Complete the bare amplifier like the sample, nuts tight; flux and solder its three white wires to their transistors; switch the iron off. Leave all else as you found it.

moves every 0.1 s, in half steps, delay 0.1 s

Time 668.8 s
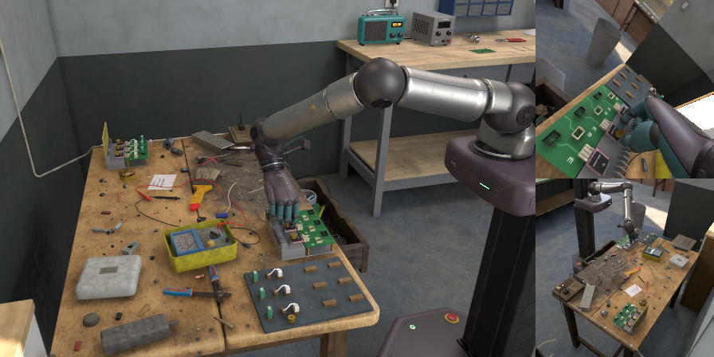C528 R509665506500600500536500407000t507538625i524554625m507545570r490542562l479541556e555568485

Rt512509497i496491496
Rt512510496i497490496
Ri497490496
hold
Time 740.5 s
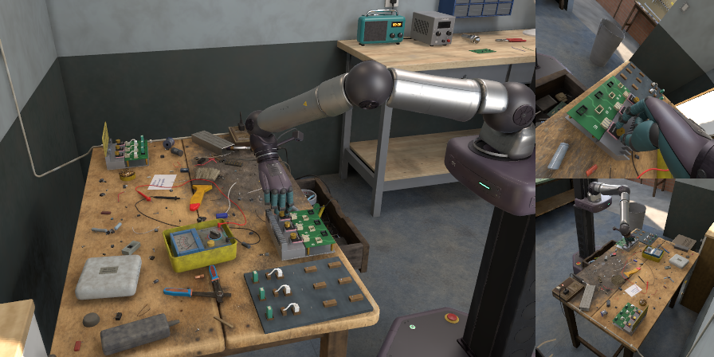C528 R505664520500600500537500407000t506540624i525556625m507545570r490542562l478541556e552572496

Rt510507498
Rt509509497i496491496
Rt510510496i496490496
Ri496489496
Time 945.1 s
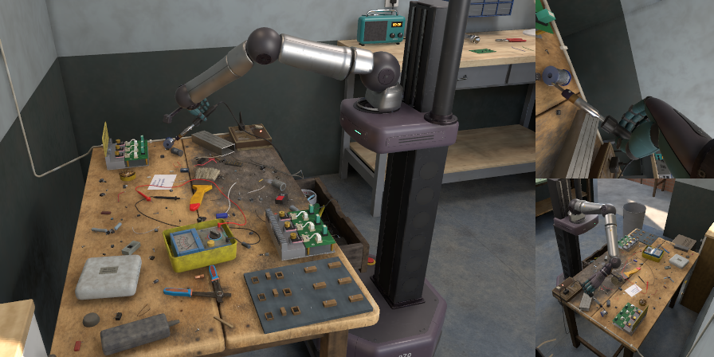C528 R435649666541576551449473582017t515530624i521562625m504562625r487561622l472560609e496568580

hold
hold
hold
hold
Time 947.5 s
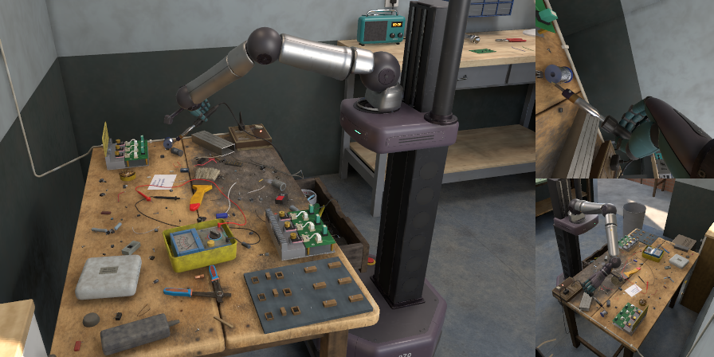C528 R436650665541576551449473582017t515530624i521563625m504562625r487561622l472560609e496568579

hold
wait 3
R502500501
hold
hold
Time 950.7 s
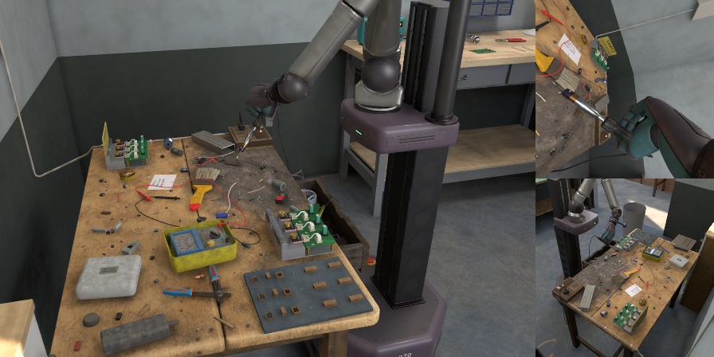C528 R494622587510573567410477538017t515530624i521563625m504562625r487561622l472560609e568517545

R615532353501468496500
R610536362501470496500
R601540373501472496500t499520493i500491498r501496499
R584544393501478496500
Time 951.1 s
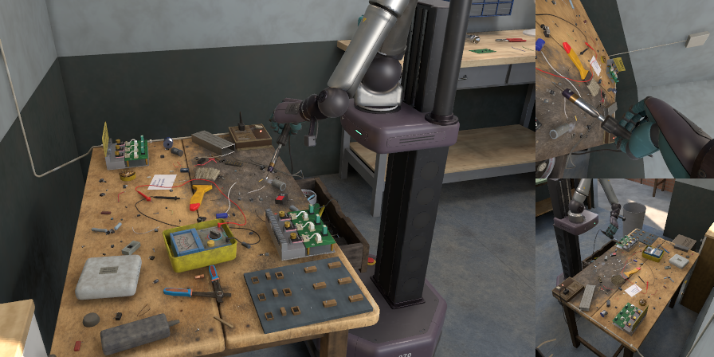C528 R513627562498573569404479520017t515530624i521563625m504562625r487561622l472560609e582517543

R567548415501482496500
R545548444
R526544467501492498500
R513534485
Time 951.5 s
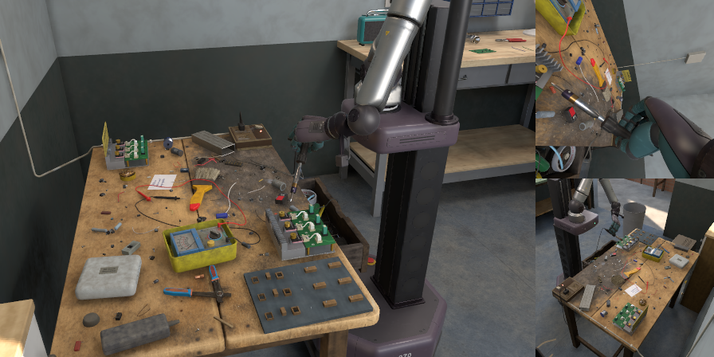C528 R523633549493572569402480510017t515530624i521563625m504562625r488561622l472560609e586521538

R505524494
R501514498
hold
R500502503
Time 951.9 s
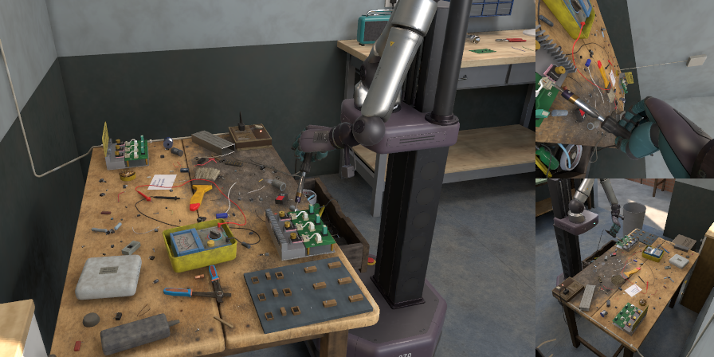C528 R524638547492572569402481509017t515530624i521563625m504562625r488561622l472560609e587525534

hold
hold
hold
hold
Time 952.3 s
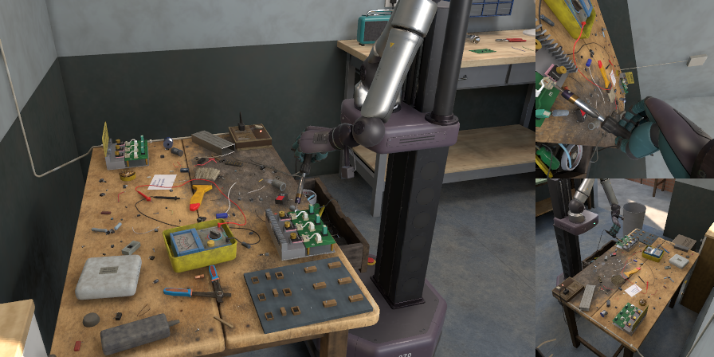C528 R524638547492572569402481509017t515530624i521563625m504562625r488561622l472560609e587525533

hold
hold
hold
hold
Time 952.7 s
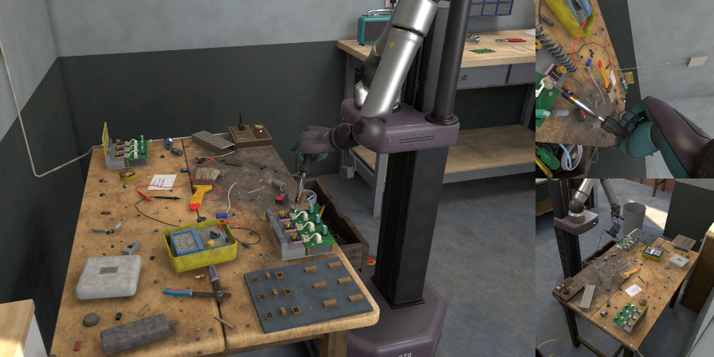C528 R524638547492572569402481509017t515530624i521563625m504562625r488561622l472560609e587525533

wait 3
R499502502
R497506500
R497510500
R498514499
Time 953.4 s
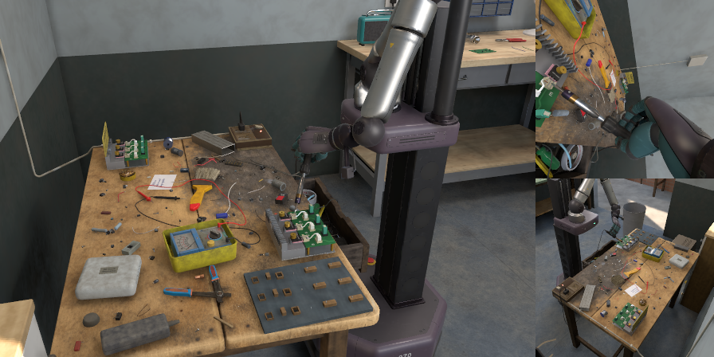C528 R524639547492572569402481509017t515530624i521563625m504562625r488561622l472560609e587525533

R500512500
R500510500
hold
R500502503
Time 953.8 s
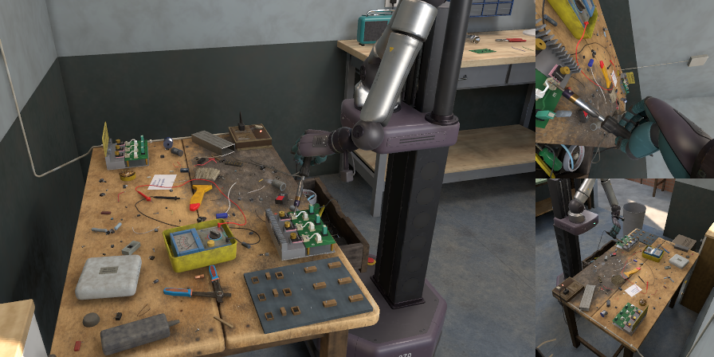C528 R524641547492572569402481509017t515530624i521563625m504562625r488561622l472560609e587527531

hold
hold
R503498503
hold
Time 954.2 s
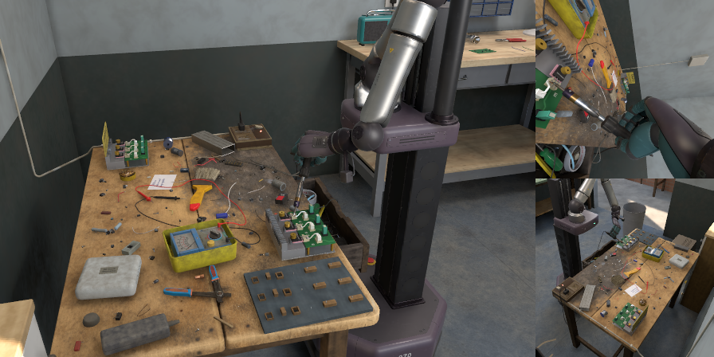C528 R524641547492572569402481509017t515530624i521563625m504562625r488561622l472560609e587527531

Ri499490497m501495499r500496498
hold
hold
hold
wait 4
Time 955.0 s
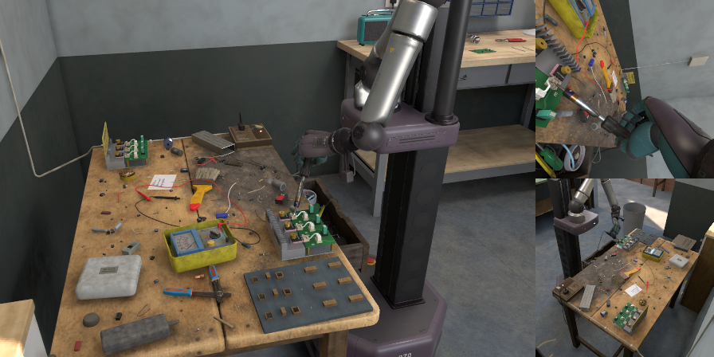C528 R524641547492572569402481509017t515530624i520563625m505563626r488561621l472560609e587527531

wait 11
R502496501
R500490503
R499476507497502500500
R494462513497504500500
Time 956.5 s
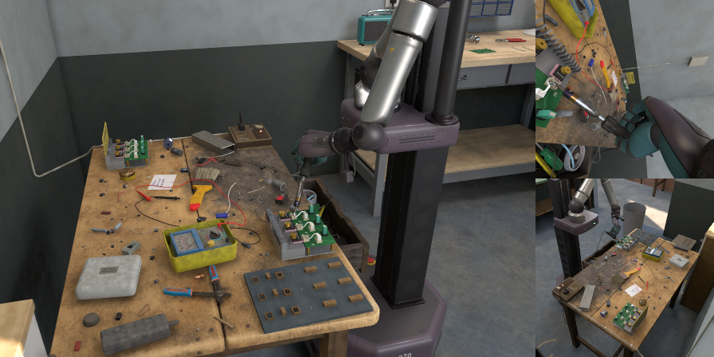C528 R524641547492572569402481509017t515530624i520563625m505563626r488561621l472560609e587526532

R485446530493510502500
R473438550489518504500
R458434583482528506500
R446438612475536508500
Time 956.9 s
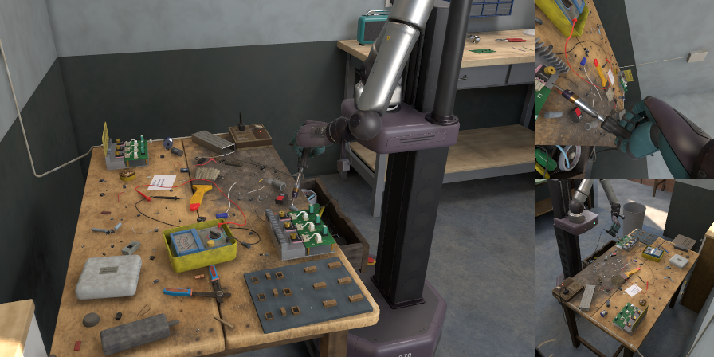C528 R522633551495574567403480515017t515530624i520563625m505563626r487561621l472560609e584518541

R444446636471542509500
R447456652471544512500
R458464664471546515500
R471472670472546518500
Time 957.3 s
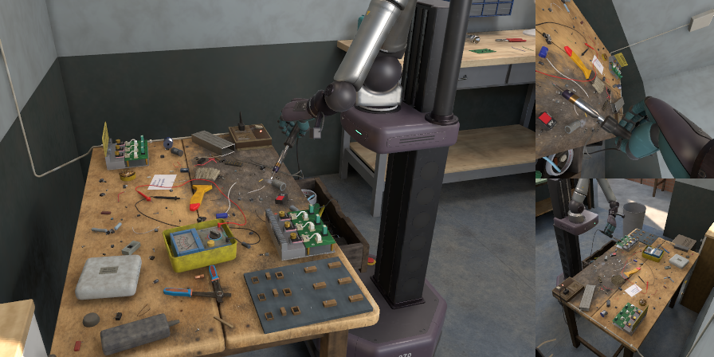C528 R514626568504582557409480536017t515530624i520563625m505563626r487561621l472560609e580512552

R485480674472548521500t500520493m500495498r500497499
R500488676473548522500
R510496677474550525500
R515504676475550526500
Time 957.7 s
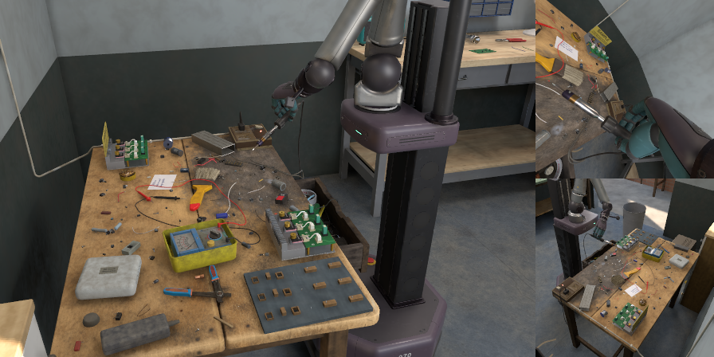C528 R510622594508591542423479560017t515530624i520563625m505562626r487561621l472560609e576506567

R514512675477552530500
R508520672480552530500
R499526667483552533500
R490530660487548531500e341566403
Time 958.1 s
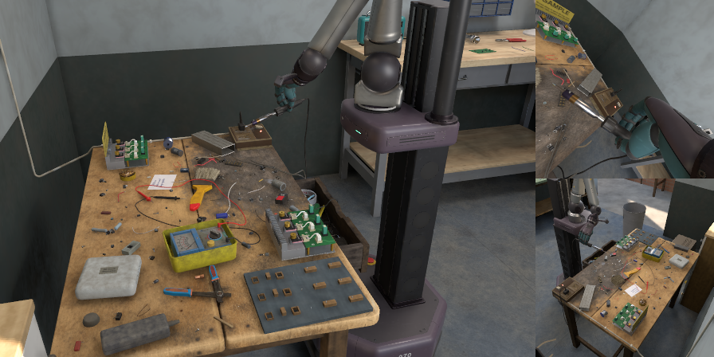C528 R512625623503597526449479583017t515530624i520563625m505562625r487561621l472560609e568506568

R491534631489540525500e339566436
R495538595493530518500e365552485
R498540567494520510500e401528536
R500540550495516509500e433502582
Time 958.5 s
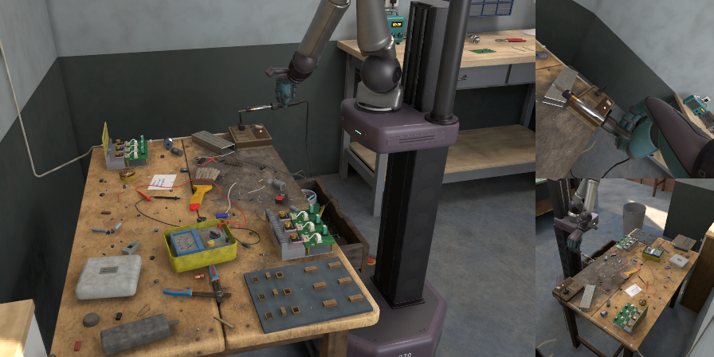C528 R510629641495598521468478592017t515530624i520563625m505562625r487561621l472560609e550514560

R498538546498512509500e456486623
R497538537498510509500e473480645
R498540527499508507500e484484654
R497540519e491492655
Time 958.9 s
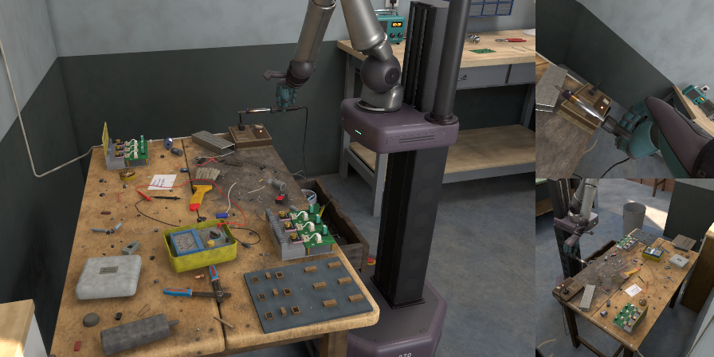C528 R509636649492598520477479595017t515530624i520563625m505562625r487561621l472560609e539513581

R498542514499504504500e492504654
R498542514e495514651
R500544513499504504500e496524646
R499556510e492544661
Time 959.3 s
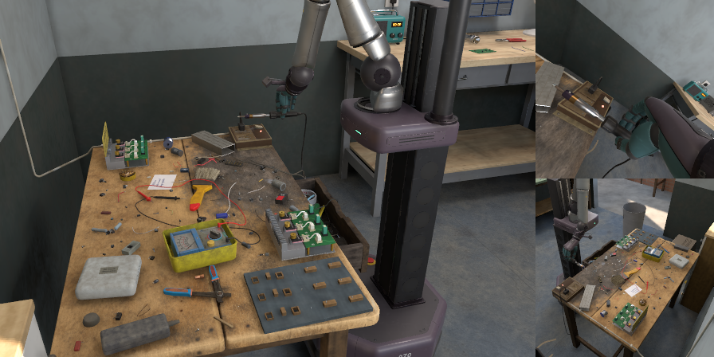C528 R509643652491598520479479595017t515530624i520563625m505562625r487561621l472560609e538514604

R499572504e486570680
R499588502e481598692
R498598499e479620685
R500604497497500503500e481638668
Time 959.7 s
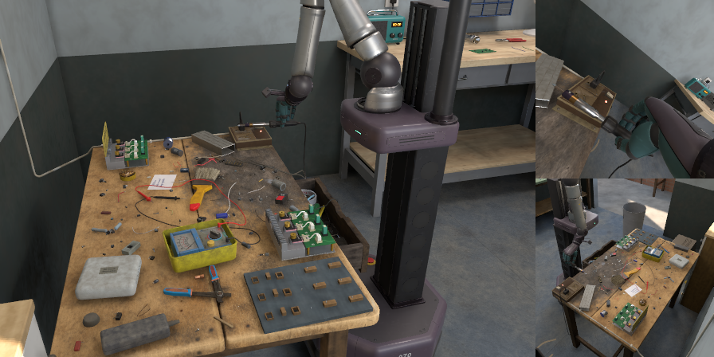C528 R509654653491598520480479596017t515530624i520563625m505562625r487561621l472560609e534527632

R500596497e484632633
R503580497e489610596
R501556498e493580560
R501536498e496552536
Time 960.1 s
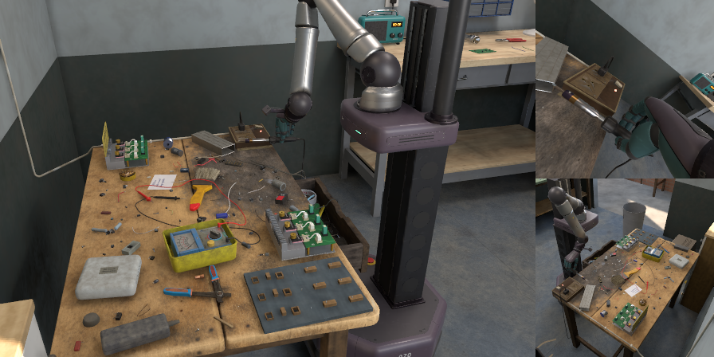C528 R508669653490598519481479596017t515530624i520563625m505562625r487561621l472560609e532545650

R501520498
hold
hold
hold
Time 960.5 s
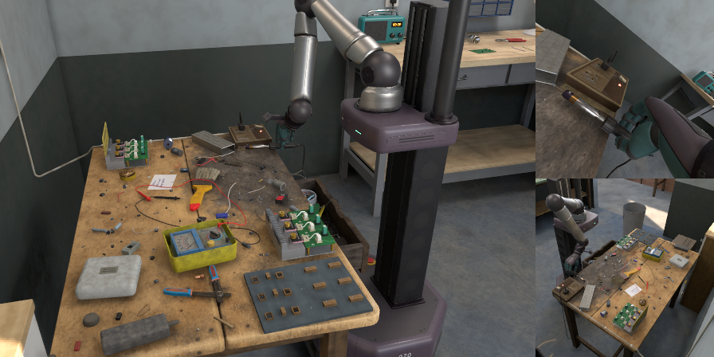C528 R508673653490598519481479596017t515530624i520563625m505562625r487561621l472560609e532549652

hold
hold
hold
R503498497
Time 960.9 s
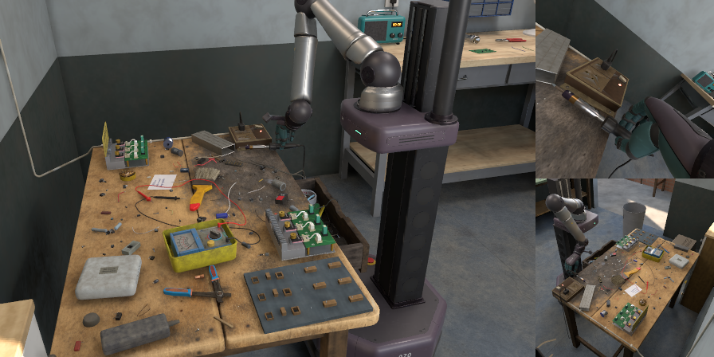C528 R508673653490598519481479596017t515530624i520563625m505562625r487561621l472560609e532549652

hold
hold
hold
hold
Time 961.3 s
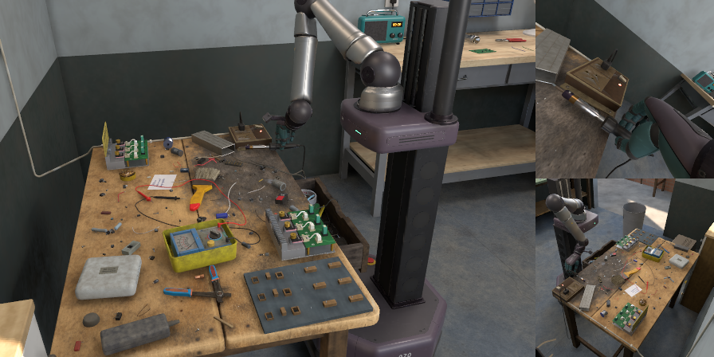C528 R508673652490598519481479596017t515530624i520563625m505562625r487561621l472560609e531549652

R501498498
hold
hold
hold
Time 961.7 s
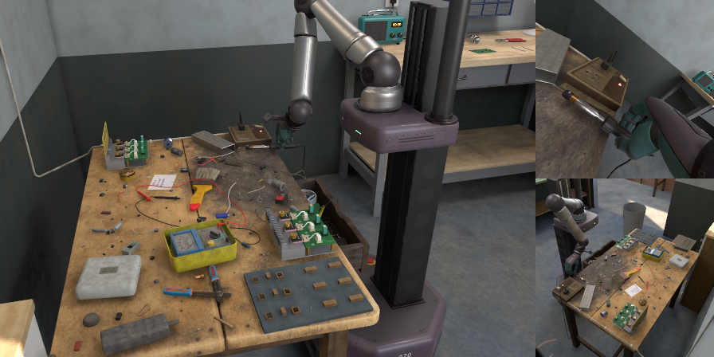C528 R508673652490598519481479596017t515530624i520563625m505562625r487561621l472560609e531549652

hold
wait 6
R497498497e506506508
R491500498499500502500e511512515
R481504497500502503500e515524529
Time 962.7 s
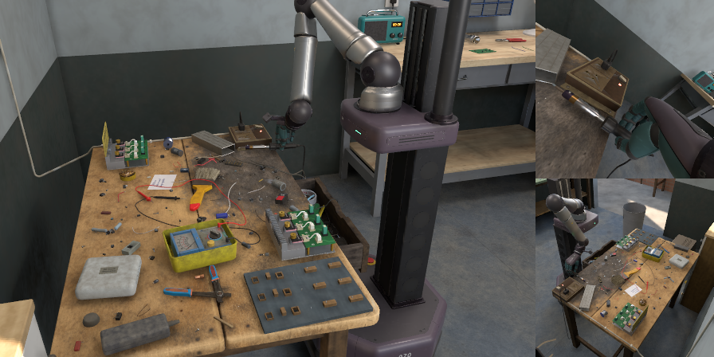C528 R508673652490598519481479596017t515530624i520563625m505562625r487561621l472560609e532550653

R473506498499502504500e517532530
R464504496e517536530
R459502496e510528522
R456498496500500503500
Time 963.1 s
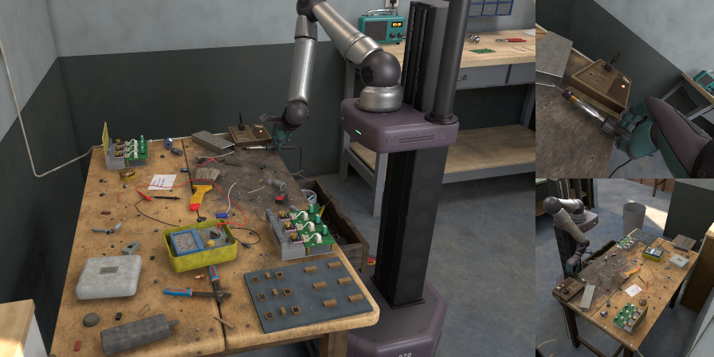C528 R505674652488598519482479596017t515530624i520563625m505562625r487561621l472560609e534553656

R457498495
R454496495
R457498495m500494497r501498500
R461498496
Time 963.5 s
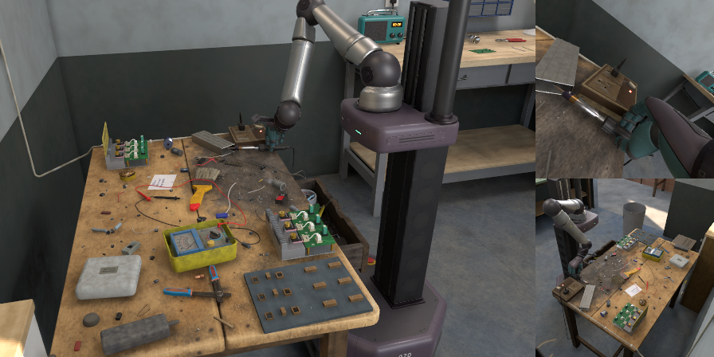C528 R497674651488597519482479596017t515530624i520563625m505562625r487561622l472560609e532556657

R467500496
R479502497
R487502500r500496499
hold
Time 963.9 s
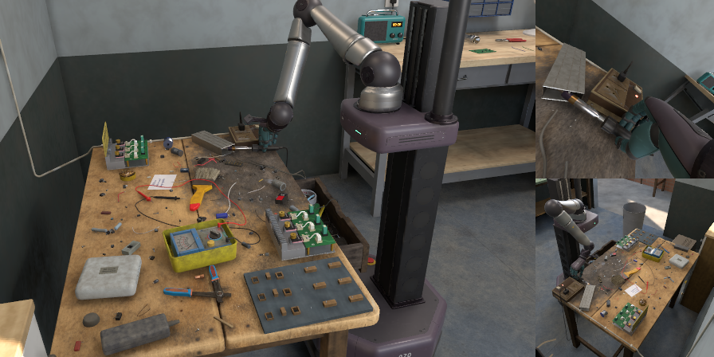C528 R492674651488597519482479596017t515531624i520563625m504563625r488562622l472560609e531556656

R500500500
hold
hold
hold
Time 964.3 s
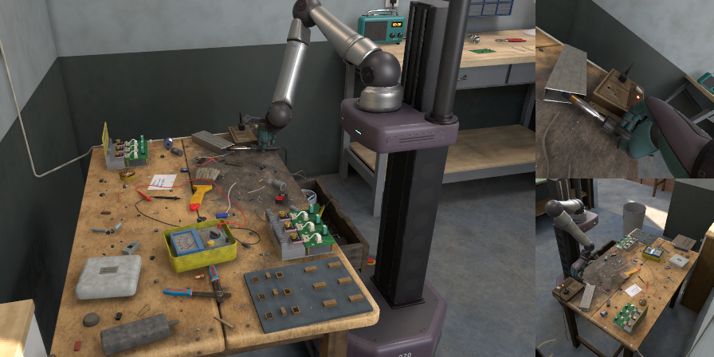C528 R491674651487597519482479596017t515531624i520563625m504562625r488561622l472560609e530556656

hold
Rt500512497i500494498m500497499r500498499
Rt500502500i500499500m500499500r500499500
Rt500498500i500502500m500502500r500502500l500502500
Rt500497500i500504500m500504500r500504500l500504500
Rt500495500i500505500m500506500r500509500l500509500
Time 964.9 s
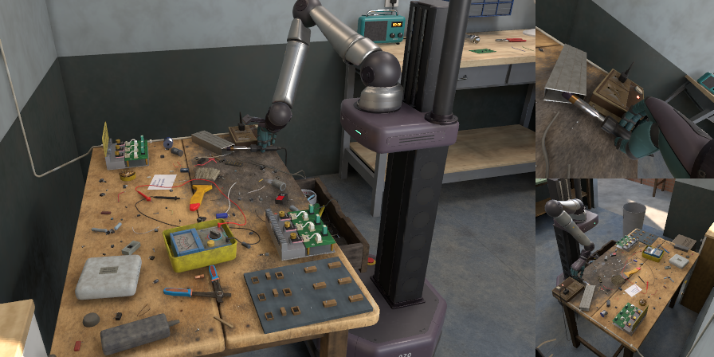C528 R491674651487597519482479596020t515529625i521564626m504563625r487562622l472561609e530556656

Ri500504500l500509500
R501500498t500496500m500502500r500504500
Rt500496500
Rm500502500l501501500
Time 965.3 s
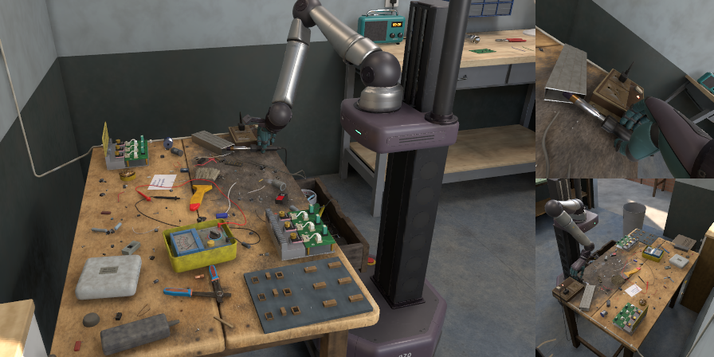C528 R491674651487597519482479596028t515526624i521569626m504568625r487570622l472571609e530556656

hold
Rt500497500
hold
Rm500502501
hold
Rm500503501
Rt499497501
R500498500
R501494498t499498501
R503488497m499503501
